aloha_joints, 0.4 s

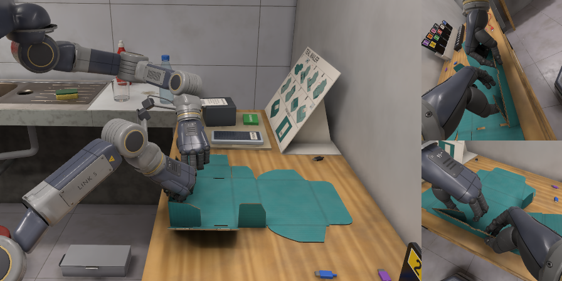R joints 43 43 -74 107 40 -75 52, 470 -40 847, -14 43 -89, 99 9 -11, 0, tips 16 34 124, 25 46 124, 6 46 123, -10 42 56, -22 41 51. L joints 37 74 -87 86 94 -60 -35, 493 47 849, 0 0 -100, -20 98 0, 42, tips 13 -18 125, 23 -76 126, 7 -75 125, -10 -41 66, -21 -39 59. Torso joints 508. Base. Camera 550 -839 1335, 0 92 -40, 100 0 1
[0.638, 1.288, -1.525, 1.495, 1.635, -1.045, -0.616, 0.44, 0.013, -0.018, 0.125, 0.023, -0.076, 0.126, 0.007, -0.075, 0.125, -0.010, -0.041, 0.066, -0.021, -0.039, 0.059, 0.751, 0.750, -1.290, 1.872, 0.701, -1.306, 0.910, 0.00, 0.016, 0.034, 0.124, 0.025, 0.046, 0.124, 0.006, 0.046, 0.123, -0.010, 0.042, 0.056, -0.022, 0.041, 0.051, 0.508, 0.000, 0.000, 0.000]

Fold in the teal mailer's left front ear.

[0.680, 1.288, -1.512, 1.490, 1.598, -1.023, -0.534, 0.42, 0.015, -0.020, 0.125, 0.023, -0.075, 0.126, 0.007, -0.075, 0.126, -0.010, -0.040, 0.066, -0.021, -0.039, 0.059, 0.751, 0.740, -1.303, 1.859, 0.688, -1.298, 0.905, 0.00, 0.019, 0.065, 0.110, 0.020, 0.037, 0.119, 0.005, 0.035, 0.117, -0.011, 0.041, 0.057, -0.021, 0.041, 0.052, 0.508, 0.000, 0.000, 0.000]
